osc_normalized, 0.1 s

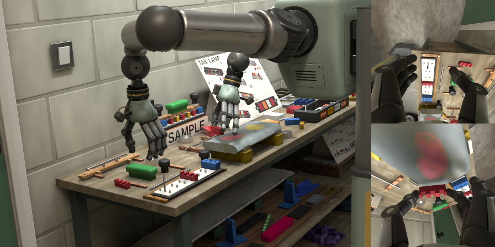R 447 -27 114, 13 39 -91, -86 50 10, 52, tips 0 -37 145, 23 80 145, 0 33 146, -23 84 143. L 411 397 156, 1 -2 -100, 100 -2 1, 68, tips 0 43 145, 23 -41 146, 0 -43 147, -23 -42 147. Base. Camera -563 1442 585, 60 -76 -25, -79 -60 -6

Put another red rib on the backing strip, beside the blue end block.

[-0.045, 0.145, 0.005, -0.006, -0.001, 0.108, 0.41, 0.000, 0.000, 0.000, 0.000, 0.000, 0.000, 0.000, 0.000, 0.000, 0.000, 0.000, 0.000, 0.000, 0.000, 0.000, 0.000, 0.000, 0.000, -0.09, 0.000, 0.000, 0.000, 0.000, 0.000, 0.000, 0.000, 0.000, 0.000, 0.000, 0.000, 0.000, 0.000, 0.000, 0.000]
